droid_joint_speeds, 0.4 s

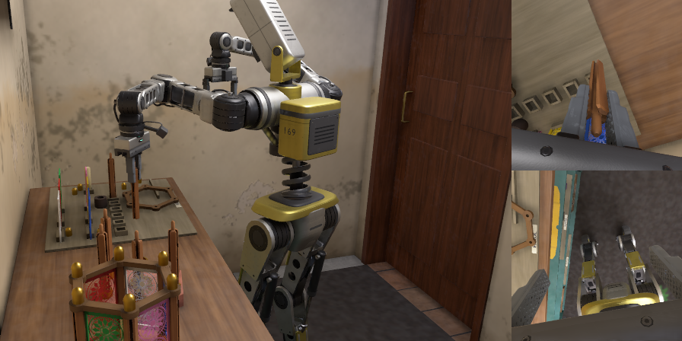R joints 113 13 -80 99 114 -101 89, 341 9 331, 0 0 -100, 0 -100 0, 110. L joints 96 0 85 132 82 91 77, 165 466 188, 0 -1 -100, -49 87 -1, 18. Torso joints 468. Base. Camera -1016 1147 633, 68 -67 -30, -69 -72 3

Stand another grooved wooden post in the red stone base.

[0.00, 0.00, 0.00, 0.00, 0.00, 0.00, 0.00, 0.00, 0.16, 0.84, -0.11, -0.01, -0.08, -0.12, -0.47, 1.00, 0.001, 0.000, 0.000, 0.000]
